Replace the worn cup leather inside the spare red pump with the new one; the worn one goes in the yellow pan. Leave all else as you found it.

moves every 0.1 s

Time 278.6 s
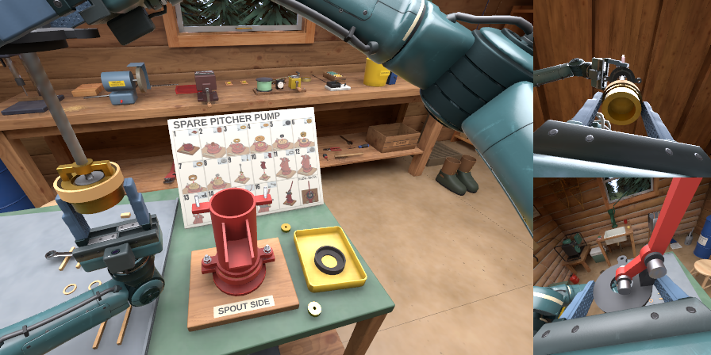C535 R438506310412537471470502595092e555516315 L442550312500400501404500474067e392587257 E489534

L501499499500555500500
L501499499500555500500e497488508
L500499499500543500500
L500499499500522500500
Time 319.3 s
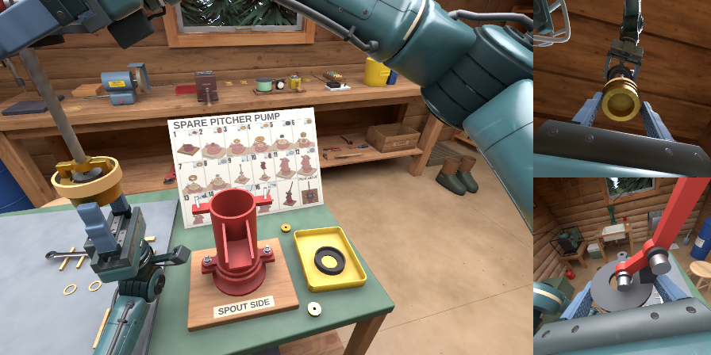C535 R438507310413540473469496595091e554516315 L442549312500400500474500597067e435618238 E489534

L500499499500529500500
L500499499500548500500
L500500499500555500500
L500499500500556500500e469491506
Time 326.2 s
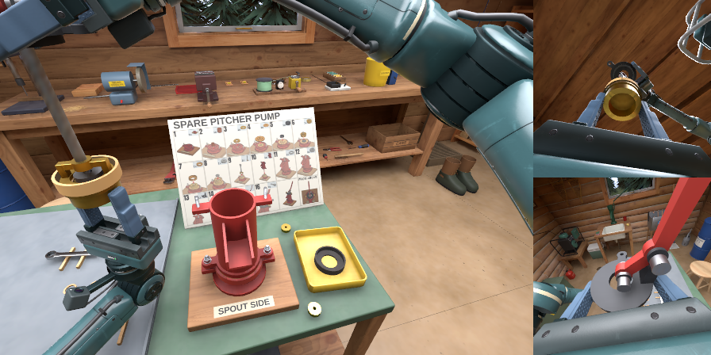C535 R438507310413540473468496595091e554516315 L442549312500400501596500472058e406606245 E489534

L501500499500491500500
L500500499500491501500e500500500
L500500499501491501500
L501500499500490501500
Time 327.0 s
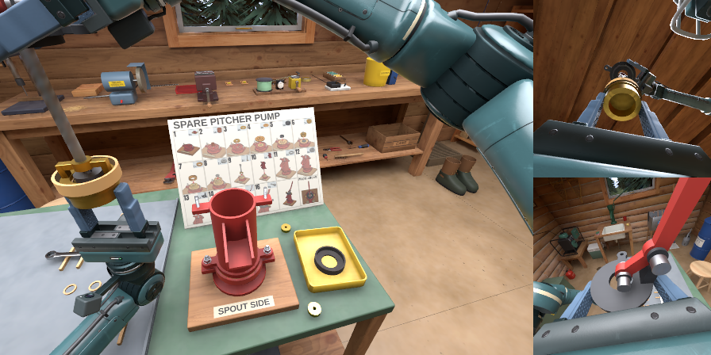C535 R438508310413540473469496595091e554516315 L442549311500400501600500501058e409608244 E489534

L501500500500491500500
L501500500500491500500
L501500499500490501500
L501500499500490501500
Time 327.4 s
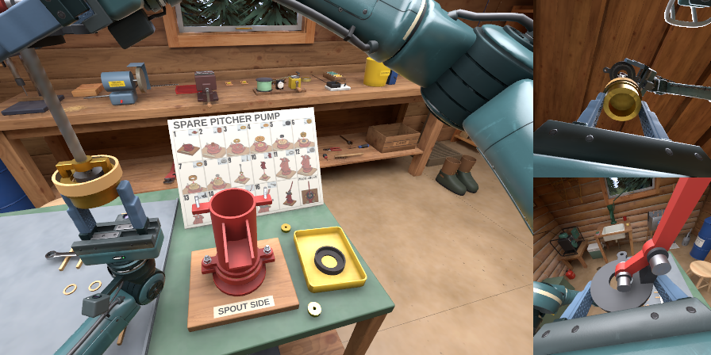C535 R438508310413540473469496595091e554516315 L442549312500400500599500516058e411609243 E489534

L501500499500491501500
L501500499500491501500
L501500499500491501500
L501500499500491501500e500500499
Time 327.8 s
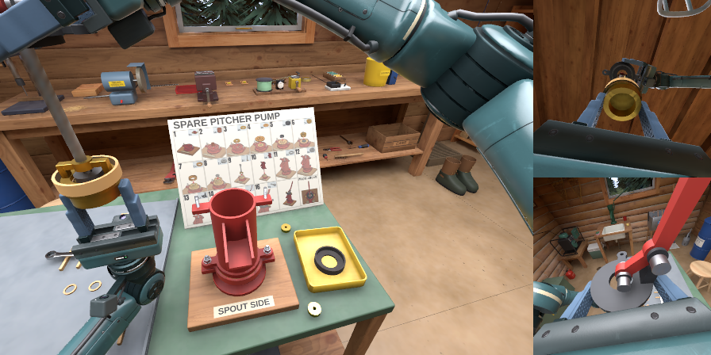C535 R438508310413540473468496595091e554516315 L442549311499400500596500529058e412610243 E489534

L501500499500490501500
L501500499500490501500
L501500499500491501500
L501500499500491501500
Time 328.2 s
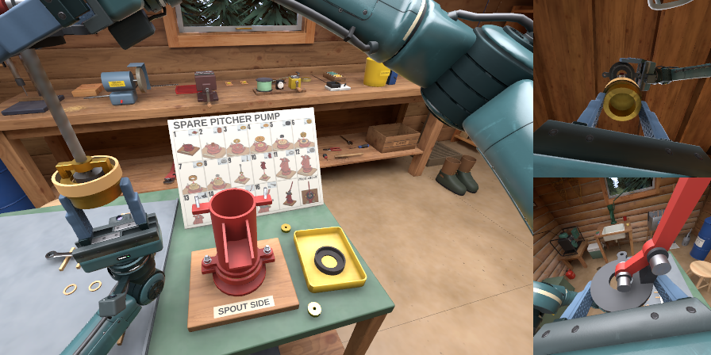C535 R438508310413540473468496595091e554516315 L442549311500400501591500542058e413611242 E489534

L501500499500491501500
L501500499500490500500
L501500500500490501500
L501500500500491501500
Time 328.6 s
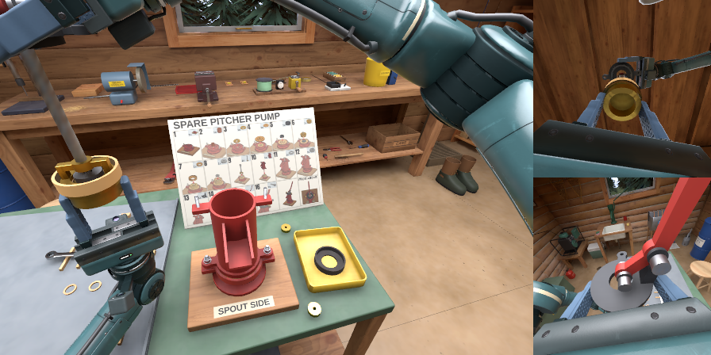C535 R438508310413540472468496595091e554516315 L442549312499400500584500554058e415612242 E489534

L501500500500494501500
L501500499
hold
hold
L501499500500498501500
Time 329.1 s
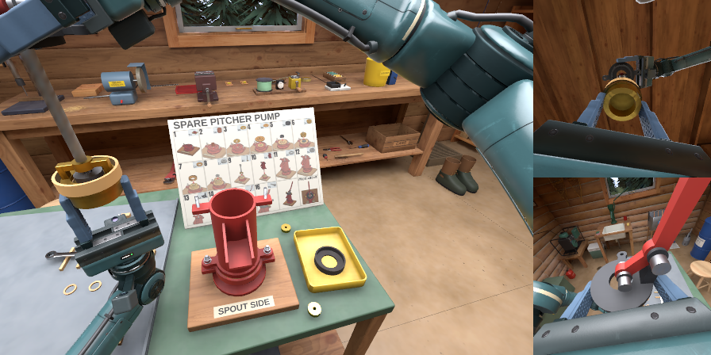C535 R438508310413540472468496595091e554516315 L442549311499400500582500557058e416612241 E489534

L501499500500497501500
L501498499500496501500
L501498499499495501500
L501498499500495501500
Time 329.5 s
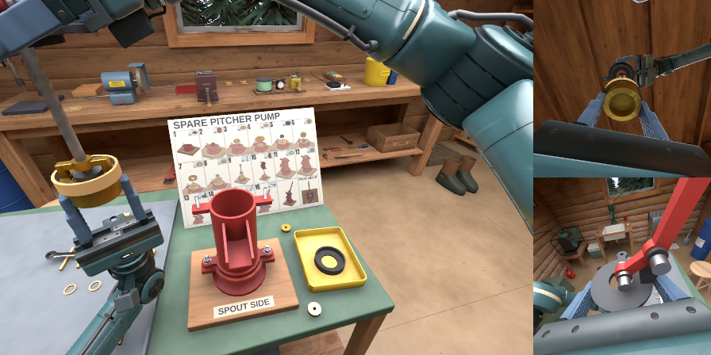C535 R438507310413540472468496595091e554516315 L442549311500400500579500561058e417612241 E489534

L501499500500495501500
L501499499500496501500
L501499499499497500500
hold
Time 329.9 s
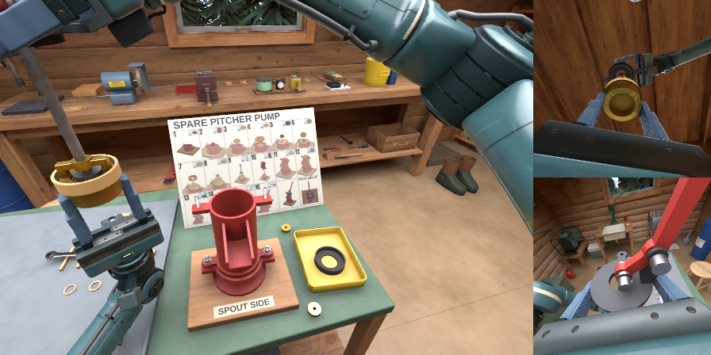C535 R438507310413540472468496595091e554516315 L442549311499400500576500565058e417613241 E489534

R501497499501500501500 L500499499500500500500
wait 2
L501499499
hold
L501499499500500500540
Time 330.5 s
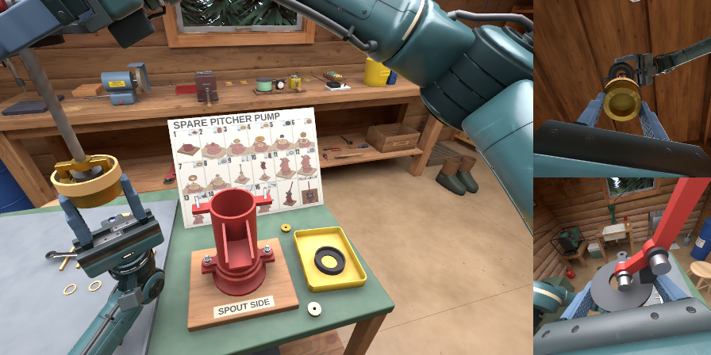C535 R438507309413540472468496595091e554516315 L442549311499400500576500565058e417613241 E489534

L501499499500500500540
L500499499500500500540
L500499499500500500534
hold
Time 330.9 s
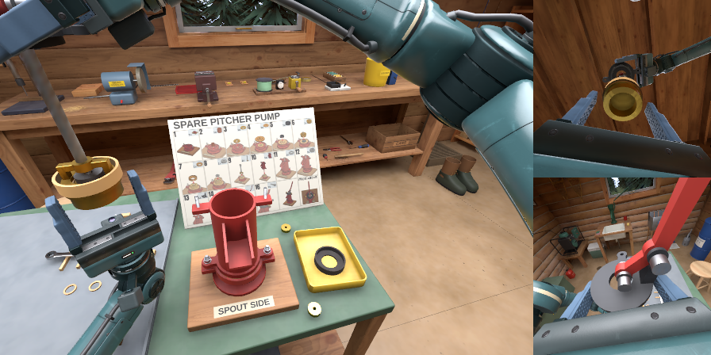C535 R438508309413540472468496595091e554516315 L442549311499400500576499564088e418613241 E489534

hold
hold
hold
hold
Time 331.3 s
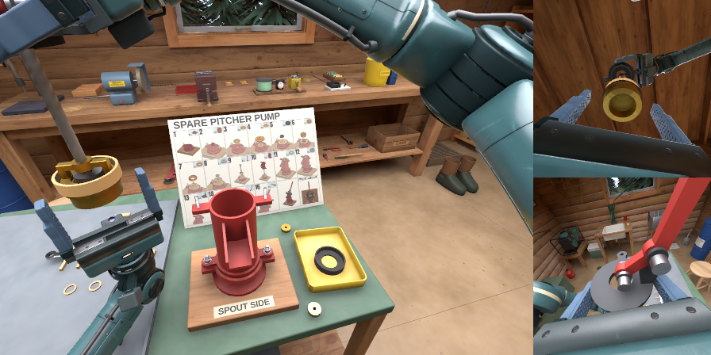C535 R438508310413540472468496595091e554516315 L442549311499400500576500565104e418613241 E489534

R502492499
R502487499
R502480499
R501477498
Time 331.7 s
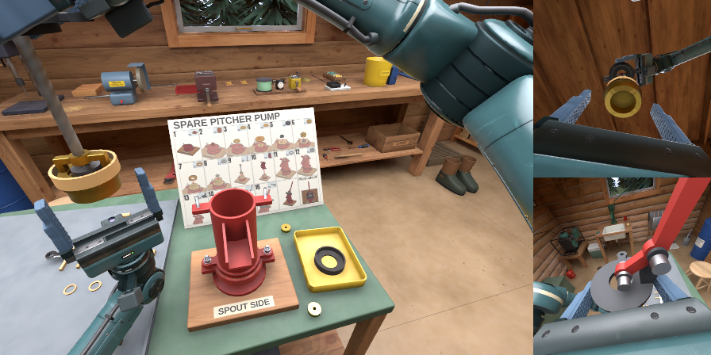C535 R438504310413540472468496595091e553514314 L442549311499400500576500565104e417613241 E489534

R505477500
R511481503 L500500499500499501500
R519487508 L497500499499493508500
R524492510 L492500498498486516500
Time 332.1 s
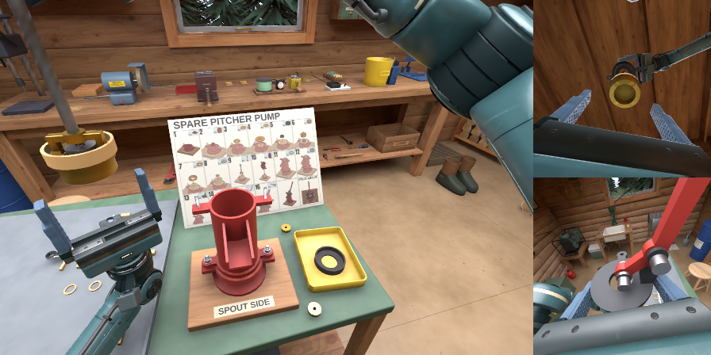C535 R441498311413540472468496595091e555512313 L442549311501400501575501566104e416612240 E489534

R530496512 L490502498499480523500
R535496514 L492506500501477528500
R542499518500499501500 L499512506503476530500
R547505520 L506519511505476531500
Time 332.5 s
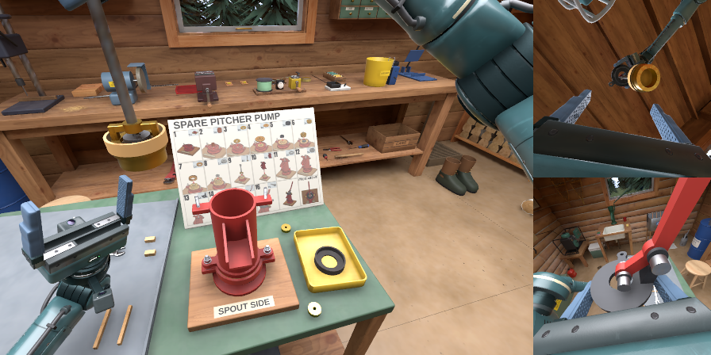C535 R456498318413540472468496595091e565516314 L439552312540409508542526587104e401607234 E489534

R546514519 L509524513508478532500
R542521517501499500500 L509525514510479532500e477481503
R534528513 L509526513512481532500
R527532511e526522496 L508525513514483532500
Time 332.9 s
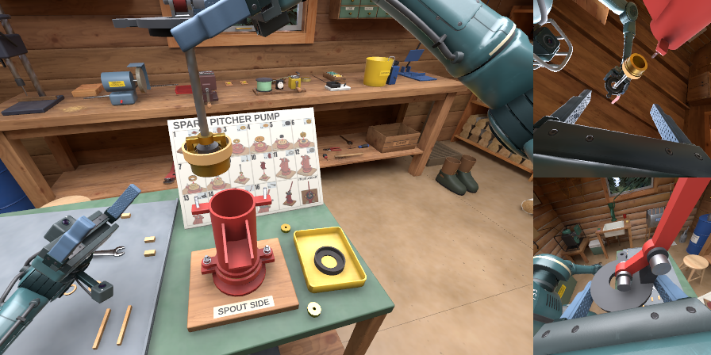C535 R474508326413541471467496594091e579526313 L442563318574435515500523597104e392599235 E489534

R521533508e523520495 L507522511515487528500
R516530506 L504517508514489523500
R509523502 L503510504509494514500
R503517500 L501503501504498505500
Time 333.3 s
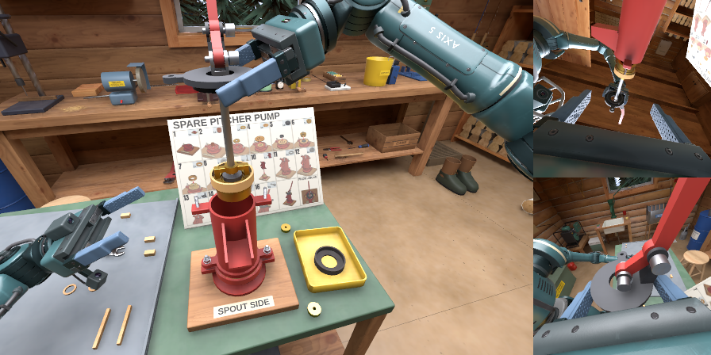C535 R480522329413541471467496594091e587534312 L444570322589459518480501598104e388595237 E489534

R500507499
R501501499
hold
hold
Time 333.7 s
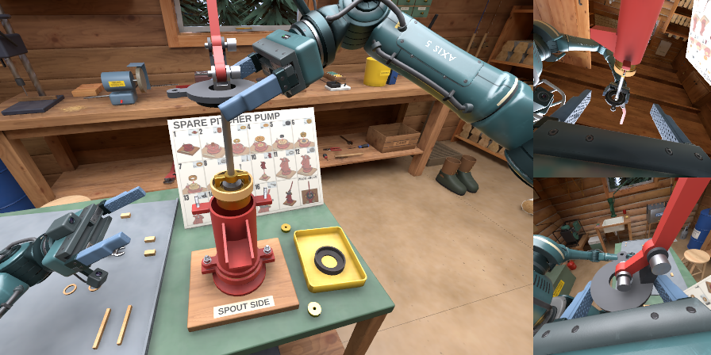C535 R481526329413541471467496594091e587535312 L444571322590459518480500598104e388595237 E489534

hold
hold
R500497499
R499499498
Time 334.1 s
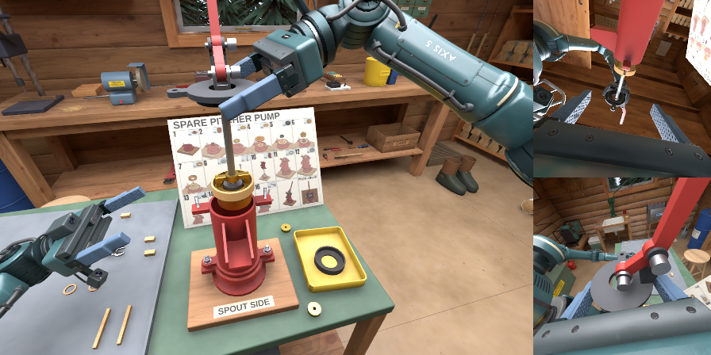C535 R480526329413541471467496594091e587535312 L444571322590459518480500598104e388595237 E489534

R499501498
R499502498
R500504498
R500505498
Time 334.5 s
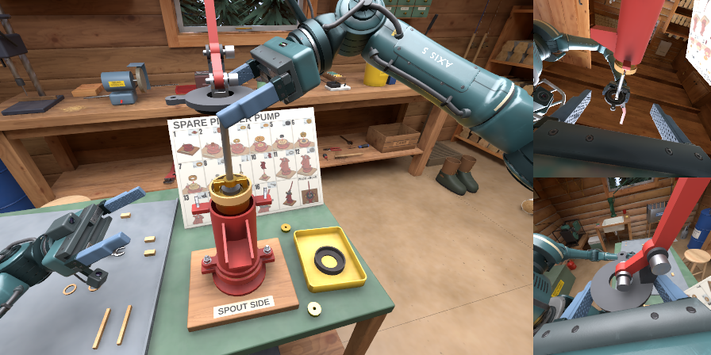C535 R480528329413541471467496594091e588537312 L444571322590459518480500598104e388595237 E489534

R500505499
R499505499
R500505498
R501503498
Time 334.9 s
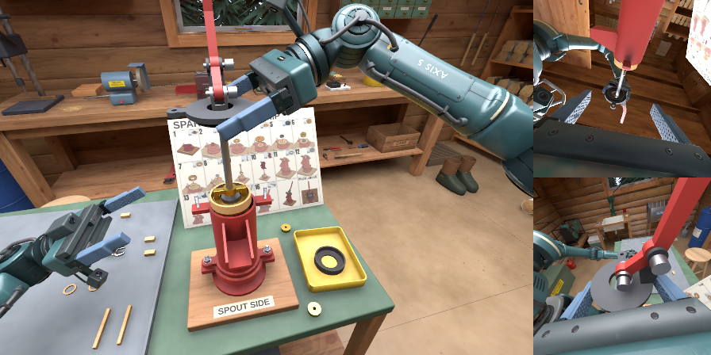C535 R479532328414541471467496594091e588539312 L444571322590459518480500598104e388595237 E489534

R501502499
R501501500
R500501499
hold
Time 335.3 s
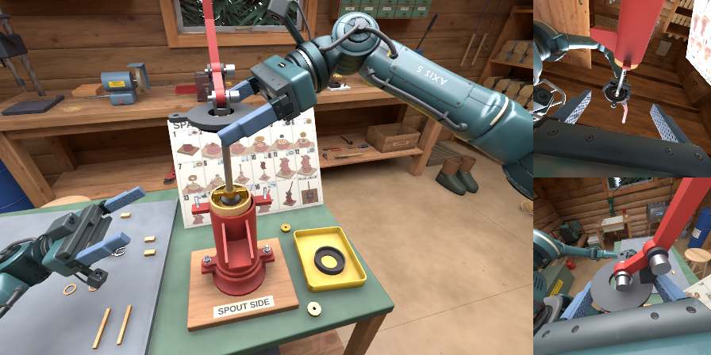C535 R479534329413540471467496594091e589540311 L444571322590459518480500598104e388595237 E489534

hold
hold
hold
hold
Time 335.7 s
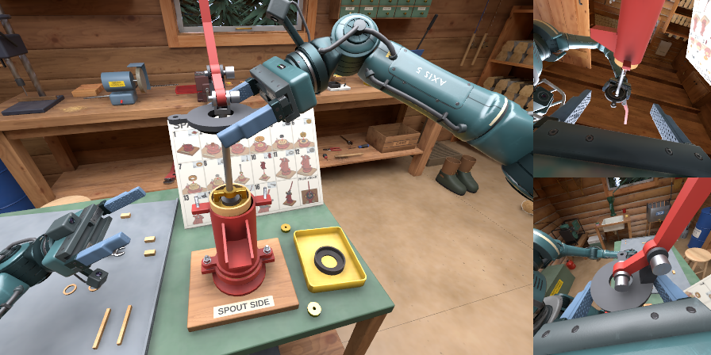C535 R479534328413541471467496594091e589540312 L444571322590459518480500598104e388595237 E489534

hold
R501496499
R501494499
R501493500
